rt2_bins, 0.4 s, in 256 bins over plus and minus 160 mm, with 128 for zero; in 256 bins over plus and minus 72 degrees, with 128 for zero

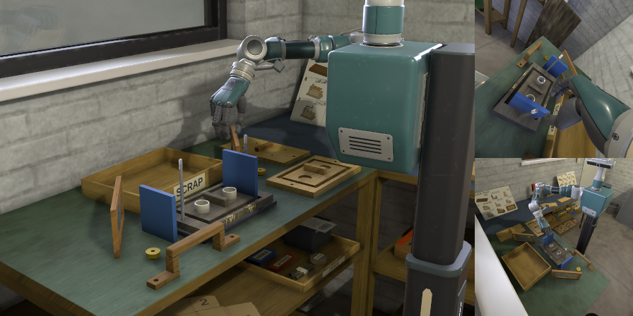R 481 -136 1047, 1 1 -100, 10 99 1, 38, tips 14 20 124, 24 74 125, 6 74 125, -10 40 66, -21 39 59. Base. Camera -316 1100 1486, 50 -80 -33, -85 -53 -1

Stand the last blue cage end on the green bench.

0 127 128 100 128 128 128 181 128 132 128 128 124 128 128 123 128 128 128 128 128 128 128 128 128 128
